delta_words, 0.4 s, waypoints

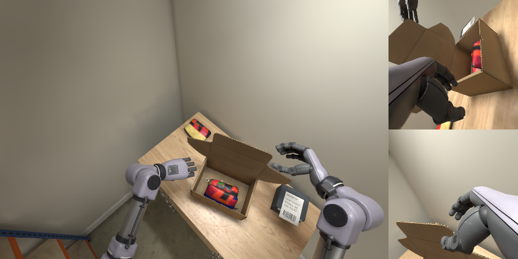R 267 553 236, -72 57 39, 42 -9 90, 44, tips 15 17 124, 23 76 126, 5 76 125, -13 77 122, -34 77 109. L -42 768 258, 18 91 37, -98 21 -5, 44, tips 15 -18 124, 23 -76 125, 5 -77 126, -13 -77 122, -34 -77 110. Base. Camera 1765, 0 85 52, 100 0 0

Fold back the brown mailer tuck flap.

R right 0 close 1t500501500i500500500m500500500r500500500l500500500 L right 45 down 4 near 13 tipaway 5 cw 25 tipleft 2 close 1t500500500i500500500r500500500l500500500 B500500500
